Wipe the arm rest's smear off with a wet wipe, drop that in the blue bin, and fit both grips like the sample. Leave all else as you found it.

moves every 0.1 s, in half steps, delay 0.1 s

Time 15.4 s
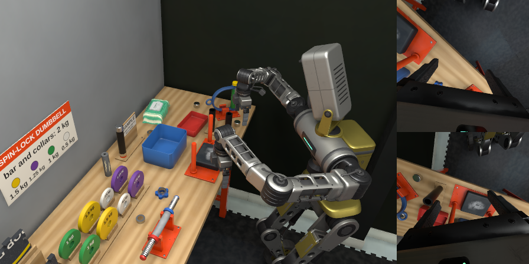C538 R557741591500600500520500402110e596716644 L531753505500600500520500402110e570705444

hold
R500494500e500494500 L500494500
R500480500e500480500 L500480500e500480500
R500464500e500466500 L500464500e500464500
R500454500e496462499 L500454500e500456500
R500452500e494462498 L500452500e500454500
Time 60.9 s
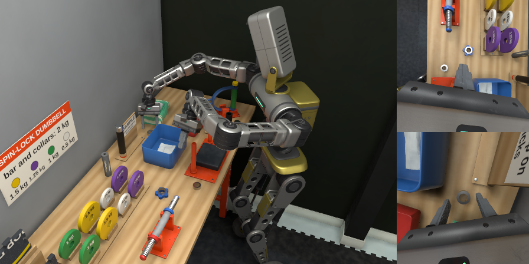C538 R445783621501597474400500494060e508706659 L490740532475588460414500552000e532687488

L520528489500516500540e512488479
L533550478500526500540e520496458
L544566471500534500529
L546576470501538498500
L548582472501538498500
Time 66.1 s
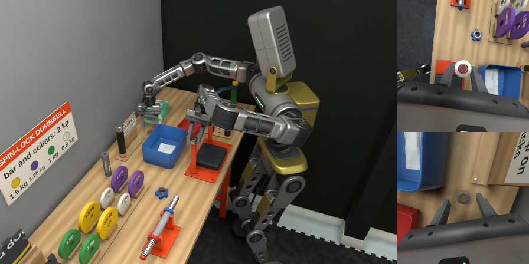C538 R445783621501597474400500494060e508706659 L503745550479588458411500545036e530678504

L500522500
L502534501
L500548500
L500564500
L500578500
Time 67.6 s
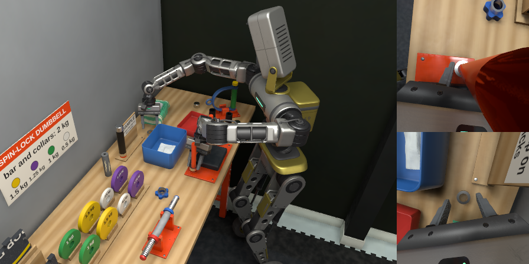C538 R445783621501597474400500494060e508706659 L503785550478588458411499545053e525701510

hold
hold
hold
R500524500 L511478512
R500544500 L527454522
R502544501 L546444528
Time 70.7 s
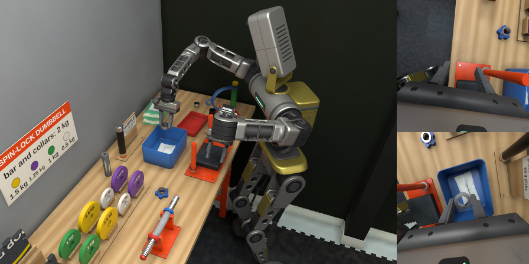C538 R473748577489597477409500541036e509681654 L526762539479588458411500545058e530685496

R561470424500518500500e494460448
R561470424500518500500e495456438
R559470425500518500500
R555470431498518499500
R543478444499514498500
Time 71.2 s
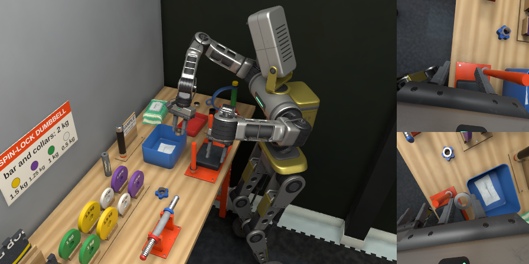C538 R489740557485597479417499556036e508670638 L526762539478588458411499545058e530685496

R530486461501510498500
R516494480
hold
hold
hold
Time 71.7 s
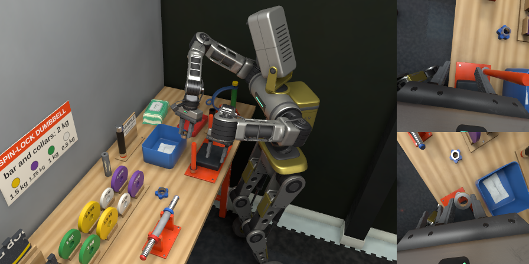C538 R493738551485597480420500560036e508668632 L526762539478588458411499545058e530685496

hold
B500500499
B498500493
B494500482
B490500468
R501498502 L501500502 B487501455
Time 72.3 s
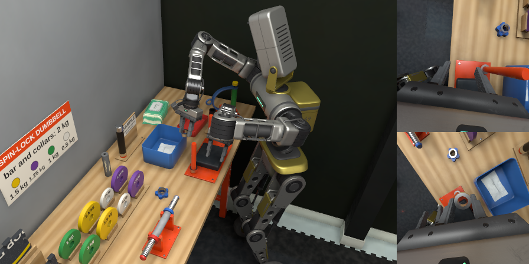C538 R494738557484597481423500564036e514668638 L527762543476588459413499549058e528685501

R501498504 B484501445
L499500502 B481501437
B478501430
B477501426
R500498500499502502500 B477502425
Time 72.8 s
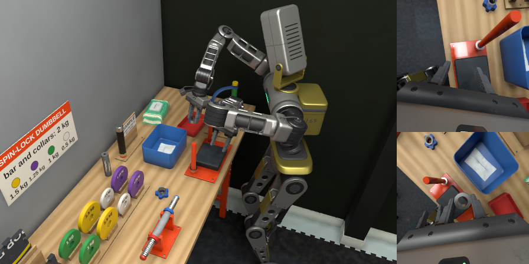C538 R505738585480597485441500580036e543668658 L532762564467588466428500569058e523685522

B478502426
R500500500500500500500 B479502429
B481501436
B484501444
R499500498 B487500454
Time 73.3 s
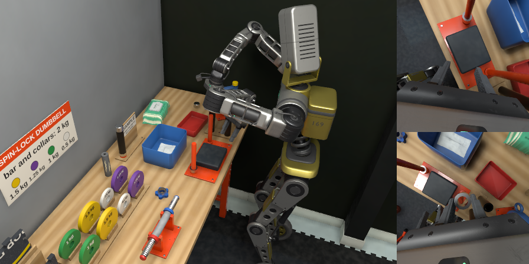C538 R520738608476597490462500592036e572668670 L542762581460588475446500584058e523685540

B490500465
B493500478
R499500498 L499500498
hold
hold
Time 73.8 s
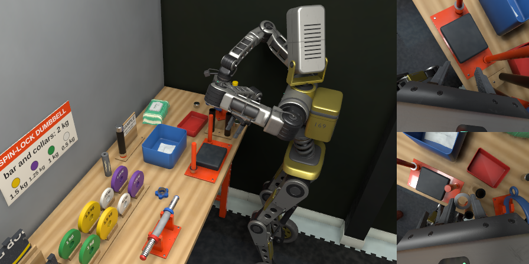C538 R527738615475597492470500595036e587668673 L547762586458588479454499589058e525685549

hold
hold
hold
hold
R491498473
R482500447
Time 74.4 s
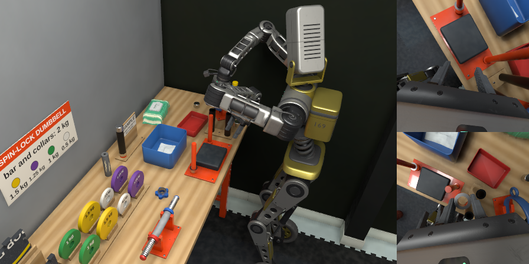C538 R527738615475597492470500595036e586668671 L547762586458588479454499589058e525685549

R479514444
R484526456500498500500
R490530476
R496524493
R500512500
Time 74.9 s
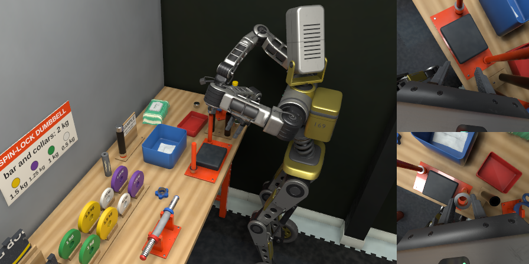C538 R523742604476597492469500595036e579670663 L547762586458588479454499589058e525685549

hold
hold
R500500500
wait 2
L492492477502506492500
L484482454506514485500
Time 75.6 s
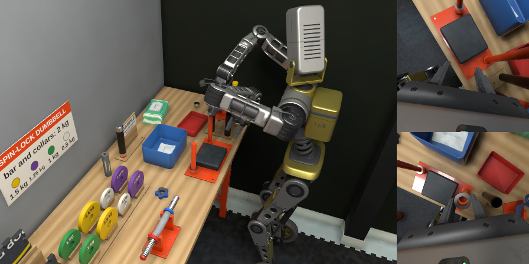C538 R523744604476597492469500595036e578671663 L547762586459589479454500589058e525685549

L476476437510518478500
L476474433509518476500
L481478444507514481500
L486484461506510487500
L493492479502506492500
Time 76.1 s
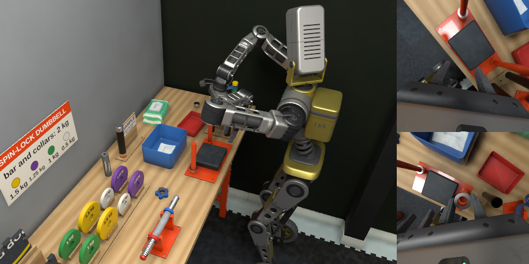C538 R523744604476597492469500595036e578671663 L541756570473596491468499595058e521683517

hold
hold
hold
R502508501500500500507 L500500500
R501518502
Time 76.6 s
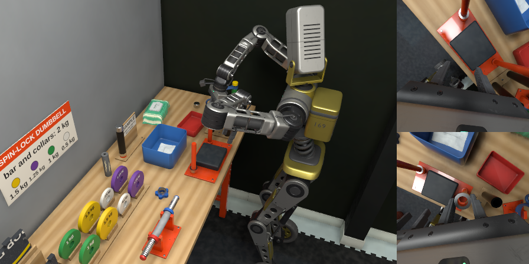C538 R523744604475597492469500595036e578671663 L541755569475597492470500595058e522683511

R501524502
R500524500499500502500
R500534500498500506500
R499546502497502512500
R498560501493502523500
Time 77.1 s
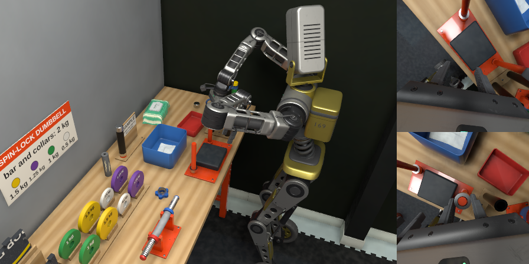C538 R523753604471595491470500595036e577674664 L541755569475597492469500595058e522683511

R498570501492500529507e497524512
R498578501491498523500e490536507
R499582502494500513500e484554506
R499584502498500508500e480558496
R499580502
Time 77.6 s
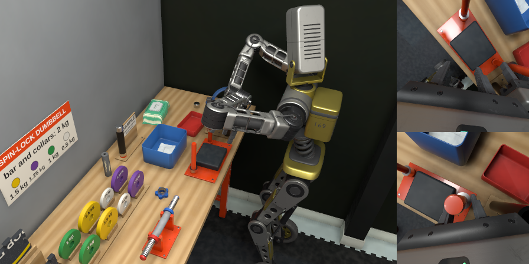C538 R523775604455588486470500595036e574685665 L541755569475597492469500595058e522683511

R499562502500500500500
R499542502
R499522502
R498508501500500500522
hold
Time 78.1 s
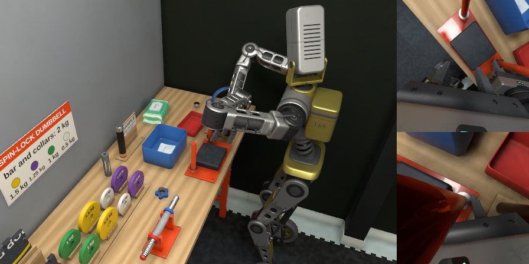C538 R523785604455588486469500595041e572694665 L541755569475597492469500595058e522683511

R501498498
hold
hold
R500500500
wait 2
R508474500501506496503
R518446501502512492500e507452498
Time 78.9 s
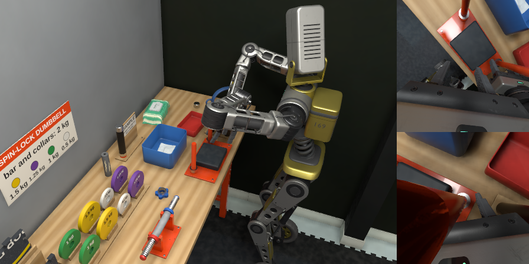C538 R523785604455588486469500595058e572694665 L541755569475597492469500595058e522683511

R526426503503516490500e513434498
R533416507503520488500e520430502
R539414515502520486500e531432509
R542416520502520486500
R544422529501518488500
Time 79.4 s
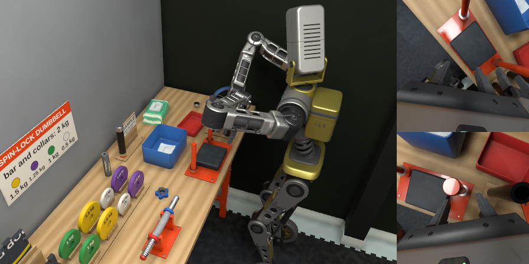C538 R532763607463593495486500599061e579674667 L541755569475597492469500595058e522683511

R543430537501518488500
R546450551501516488500
R546472559501514490500
R536494550500512492500
R524510534500508494500e522500519
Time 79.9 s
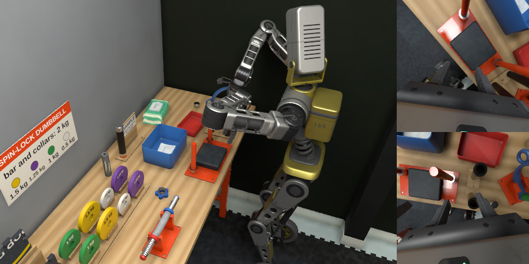C538 R544749619472596500501500600061e592668677 L541755569475597492469500595058e522683511

R510518517
R503518505500502500500
R500512500
hold
R500500500
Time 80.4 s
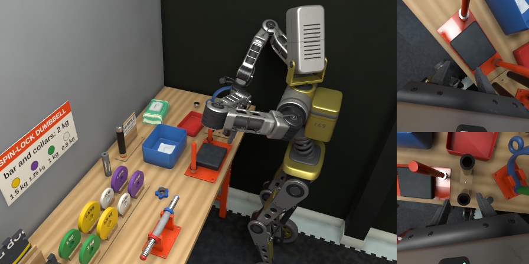C538 R546752622474597501504500600061e593669678 L541755569475597492469500595058e522683511

hold
hold
hold
R500526500
R502550501
R502560501
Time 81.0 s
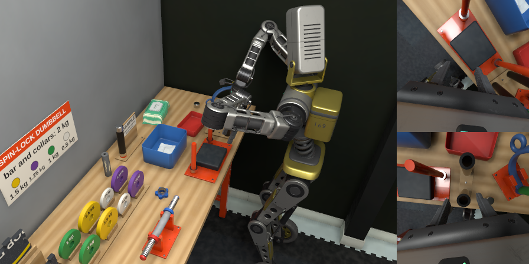C538 R546756622474597501504500600061e592670678 L541755569475597492469500595058e522683511

R501558502
R502546501
R500530500e486512492
R500514500e492502491
Re499500498
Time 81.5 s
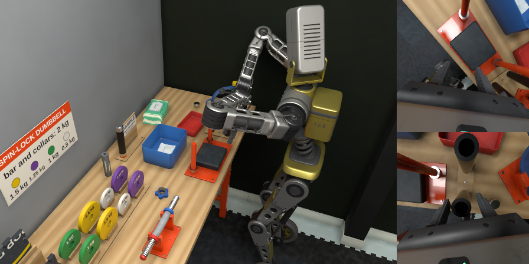C538 R546768622474597501504500600061e587677677 L541755569475597492469500595058e522683511

hold
R500500500500500500460
R500500500500500500460
R500500500500500500460
R500500500500500500490
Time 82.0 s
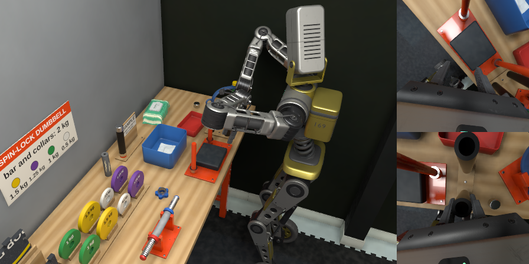C538 R546768622474597501504500600034e586677677 L541755569475597492469500595058e522683511

R500496500500500500490
R500474500500500500490
R498452499
R496448499
R495454496
R486444490
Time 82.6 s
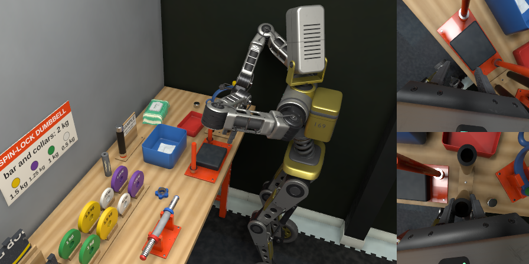C538 R546759622474597501504500600034e590672678 L541755569475597492469500595058e522683511

R480428484
R478414483e513460483
R482406484
R482402484
R478404481
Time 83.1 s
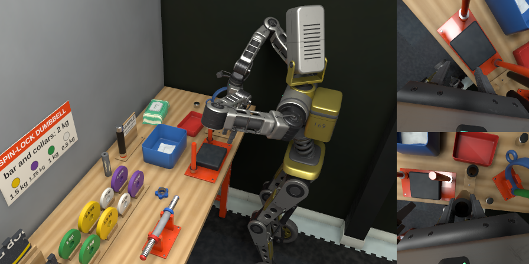C538 R541740618474597501504500600034e593664675 L541755569475597492469500595058e522683511

R466416474
R452432463
R438454455
R435476452
R446496462500500500500
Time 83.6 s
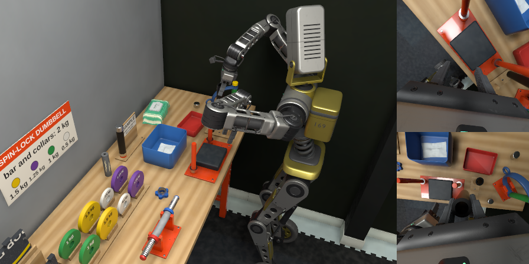C538 R530720610474597501504500600034e589658666 L541755569475597492469500595058e522683512

R463508475
R481514488
R494518498e495500495
hold
hold
